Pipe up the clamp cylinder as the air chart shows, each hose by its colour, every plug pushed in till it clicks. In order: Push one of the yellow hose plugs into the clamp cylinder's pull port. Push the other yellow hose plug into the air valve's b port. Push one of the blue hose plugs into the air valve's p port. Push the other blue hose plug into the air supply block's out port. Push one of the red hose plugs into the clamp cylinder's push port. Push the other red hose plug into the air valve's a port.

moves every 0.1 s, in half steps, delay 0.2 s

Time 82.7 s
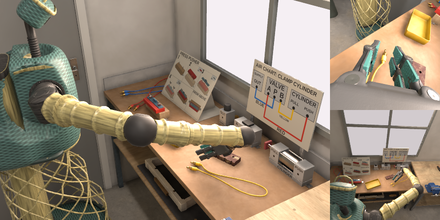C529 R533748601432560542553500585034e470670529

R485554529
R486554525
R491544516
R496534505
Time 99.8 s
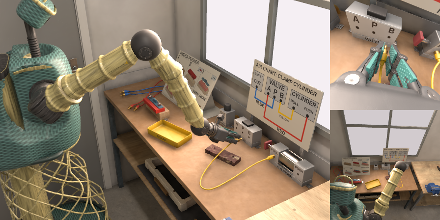C529 R573753635575554538545500411015e476616590

R534500513498500499500
R525498508
R520498508
R518498510e504510499
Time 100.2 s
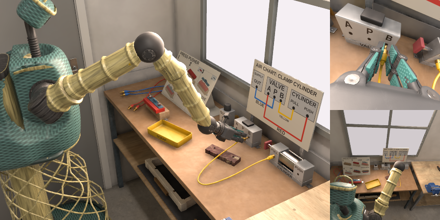C529 R581754638575555537546498411015e479619593

R518498510
R522498511501500496500
R527498513
R526496512502502494500
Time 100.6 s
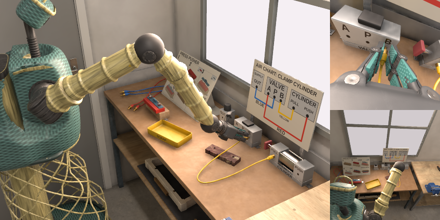C529 R584754639574556537546498411015e480621593

R531494514504502493500
R531494514
R531496516
R527496515
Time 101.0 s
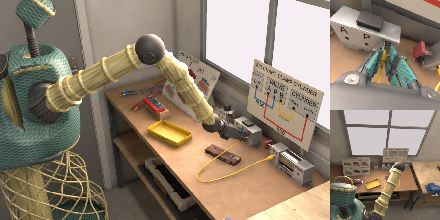C529 R585754640574557537546499411015e480622593

R523496513503500490500
hold
R524496511
R522496511
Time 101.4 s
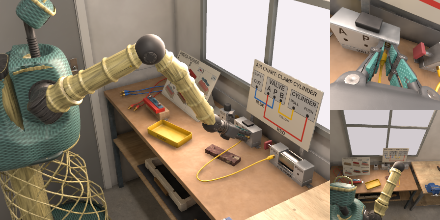C529 R586754640575555537545498411015e480622594

R516496509502500494500
R509498505
R501498503501500496500
R496498501501500498500
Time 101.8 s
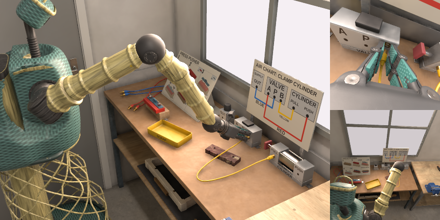C529 R586754640575555537545498411015e480622595

R496498501
R494498498
hold
hold
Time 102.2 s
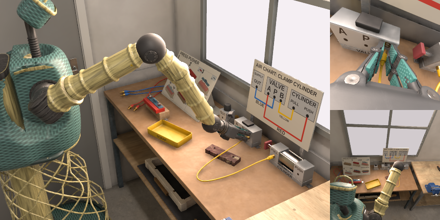C529 R586754640575555537545498411015e480622595

R494498498499500502519
hold
hold
R499498502
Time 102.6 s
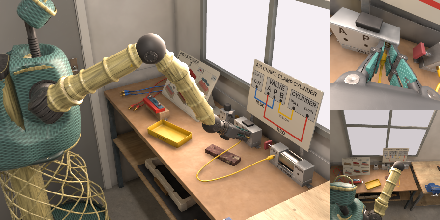C529 R586754640575555537545498411020e480622595

R492488500500498500500
R475468492
R449450488
R425440492e454428494
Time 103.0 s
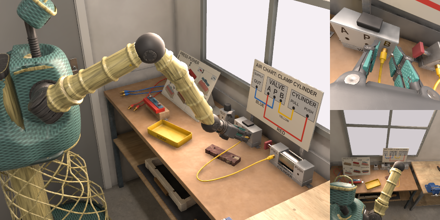C529 R584752639575555537546498411034e479621594

R412442500e448422501
R403448508
R400456511e442426551
R399460515e443430562
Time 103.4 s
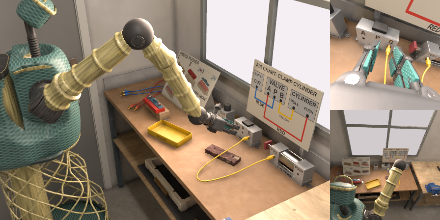C529 R567740638575555537546498411035e470606592

R400464519e447440544
R405468517e448446553
R421476513e455458566
R443484514
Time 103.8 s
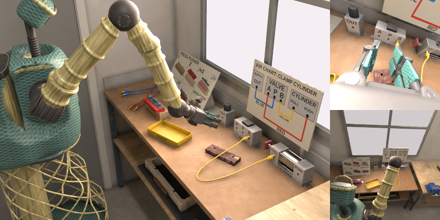C529 R545731640575555537546498411035e458591602

R466490508
hold
R498500499
R501500503500500500500
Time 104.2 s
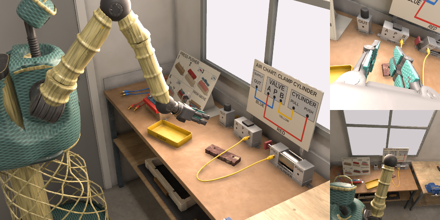C529 R534728642575555537546498411035e450584611

R499498504
B500500505
B500500519
R501500503 B500500537
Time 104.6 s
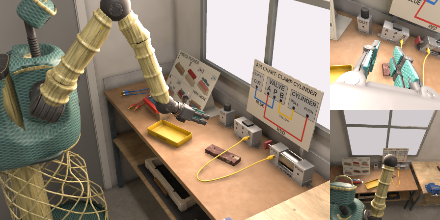C529 R534728642575555537546498411035e450584611

R502500507 B500500548
R500500506 B500500549
R497500501 B500500539
B500500521
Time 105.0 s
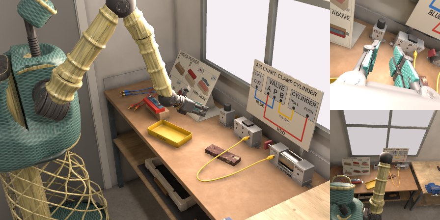C529 R535728666570555546556498417035e453584623

R499500496
R500498494
hold
hold
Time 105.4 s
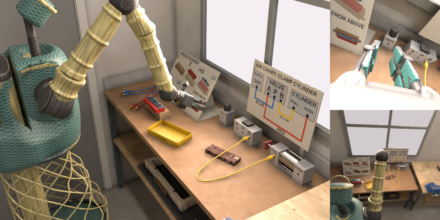C529 R534728677567555549560498420035e455584632

hold
hold
R479498521500498500500
R455498543500492500500
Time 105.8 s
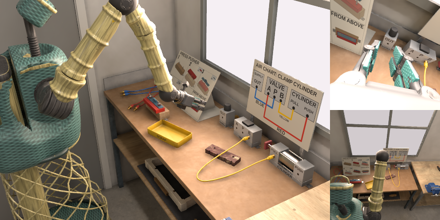C529 R534728676567555549560498420035e456584632

R437496560497480501500
R428498570497468501500
R426498571499456502500
R423500574499448504500e520504429
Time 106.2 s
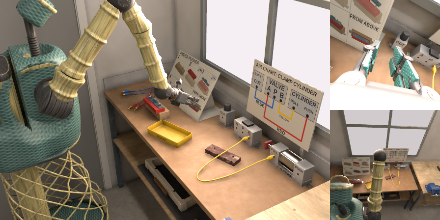C529 R523727686561556556568498427035e452582636

R423498574497444503500e527510418
R421498574497442503500e533518420
R421498574497442503500e541528421
R423498573497442503500e548538425
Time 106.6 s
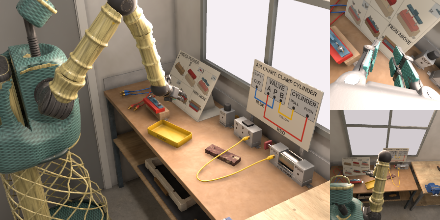C529 R506727702536558573591498458035e455582626

R426498569497444503500e547540443
R431496567497446501500e527526494
R429496568497446501500e505506552
R423498573496446501500e485492596
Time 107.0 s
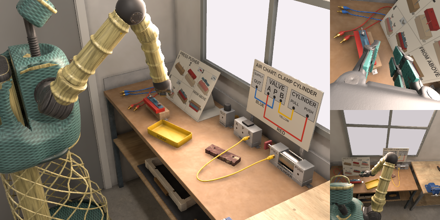C529 R489727718502561580600498498035e463588614

R423500574496444499500e473490621
R425502573496442499500
R429502574496444499500
R434504578496444499500
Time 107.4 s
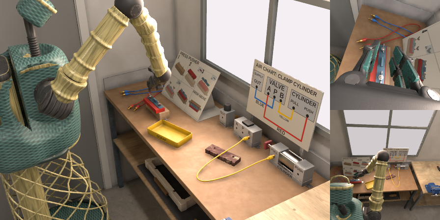C529 R472726733471563572592498539035e461588632

R437508581496444499500
R441510584496444499500e469532620
R446512586497446497500e468540618
R449516589499446497500e483552602
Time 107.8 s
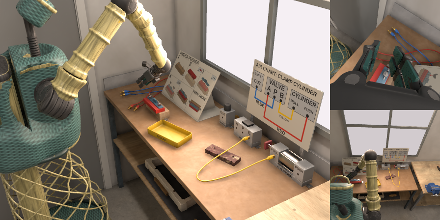C529 R457728750444566551567499574035e454591658

R455520591499446497500e514570576
R462522591499446497500e536584559
R466526590499446496500e541596557
R466530590501446496500e537608562
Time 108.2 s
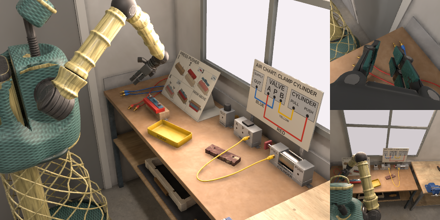C529 R446732770430568522530500595034e450602681

R464536589501448496500e529620568
R467540588501452496500e521628569
R469546578501464498500e515628559
R472546571501478498500e513620546
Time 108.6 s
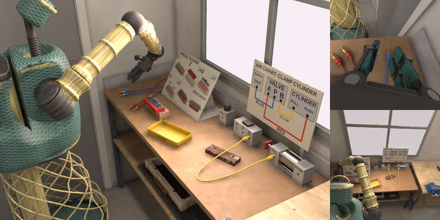C529 R439738790429570492489500599035e458626695

R479540554e514598529
R484530539502498501500e507568517
R492516520e504536508
R496506507e504514501
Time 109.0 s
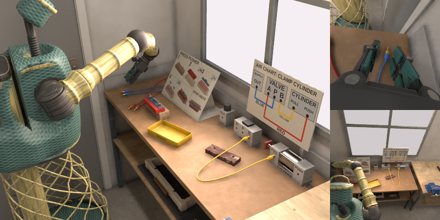C529 R434748804432571481474501597035e460652706

hold
hold
R487520500500498500500e507522498
R474542502e508540502
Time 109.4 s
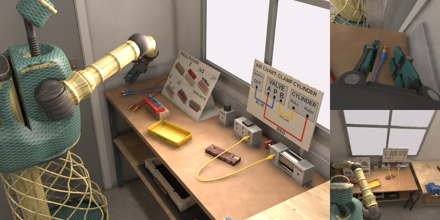C529 R433749805432571482474500597035e461657707

R472554504500496500500e501546511
R478552504e501546509
R485544502e509546499
R496534501e508534496
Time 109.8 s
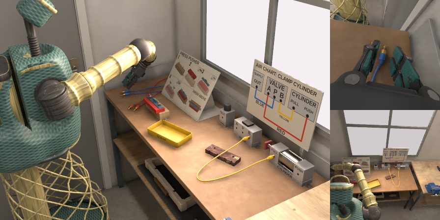C529 R428758806432570480472500596035e461664708

R500518500e502516501
Re502508501
hold
hold
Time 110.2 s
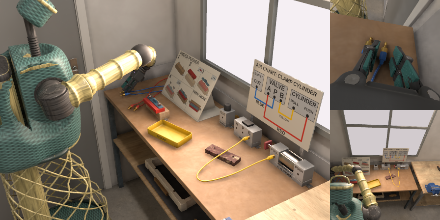C529 R427764806432571480472500596035e462672709

hold
hold
R500500500500500500466
hold
hold
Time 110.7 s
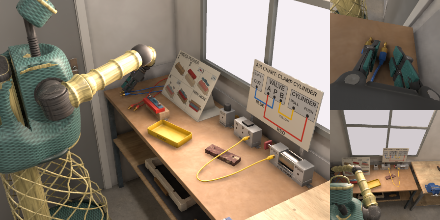C529 R427764806432571480472500596035e463672709

hold
hold
hold
hold
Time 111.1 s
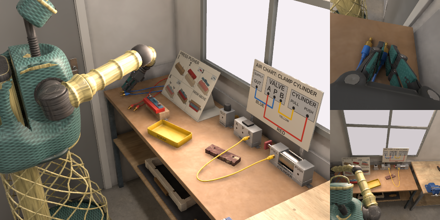C529 R427764806432571480472500596015e463672709

hold
R506470494
R512440489
R517414484
R518400483
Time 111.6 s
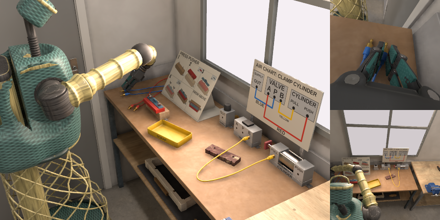C529 R428760806432571480472500596015e463670708

R522392484e514434467
R522394482500502500500e515438465
R523394480500504500500e512434462
R525394479499506502500e512438460
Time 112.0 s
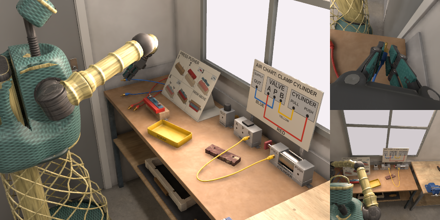C529 R432738802432571481472500596015e466656702

R528396477499508502500e512438455
R529400475499510502500e512442454
R532400472500512500500e512440447
R536400471500514500500e511442443
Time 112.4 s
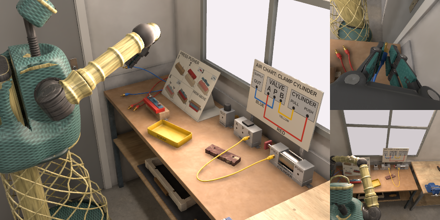C529 R438715797431571485478499597015e469641692

R539402468500516500500e512446441
R542406465499516502500
R545408462502518501500
R547412458502518501500
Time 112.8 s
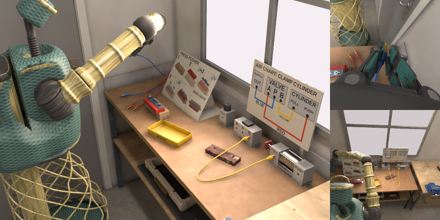C529 R446693790430571493489499599015e472628679

R551418451500520500500e513456424
R555424444500520500500
R557436432500520500500
R558444422500522500500
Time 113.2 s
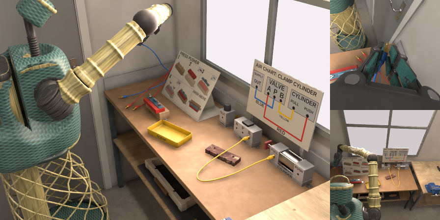C529 R457675781430571504504498600015e474617664

R555454410497522501500e511470397
R556464406497524501500e510476394
R559474411500524500500e505478390
R556480413501524498500e500480391
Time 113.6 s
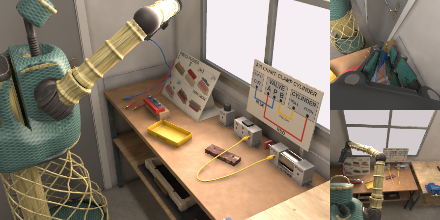C529 R470663764431571517521497598015e477608642

R555484410501526498500e498482391
R556486406500528500500e494486391
R556488406500528500500e489490394
R556486408501528498500e484492397
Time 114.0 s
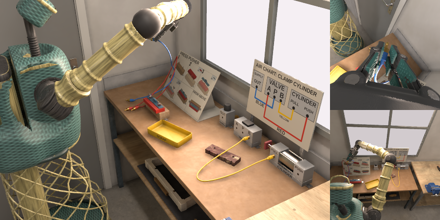C529 R483659744436570531540496592015e477604618

R555486410499528497500e479494399
R556486408499528497500e476496402
R556488408501530498500e473498404
R557486409501530498500e470500407
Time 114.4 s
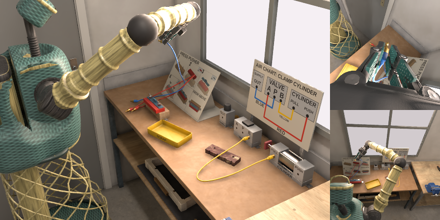C529 R496656724445571544559496581015e474603594

R556486408501530498500e466502412
R556486408499532497500e463502415
R556486408499532497500e462504419
R556486408499532497500e461504423
